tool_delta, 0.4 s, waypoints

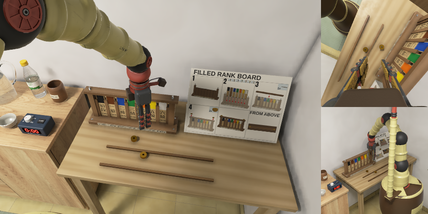R -69 647 563, -1 100 0, -38 0 92, 44. Base. Camera 1605, 0 72 70, 100 0 0

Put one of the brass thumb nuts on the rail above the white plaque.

R522449613501500471500 B500500500
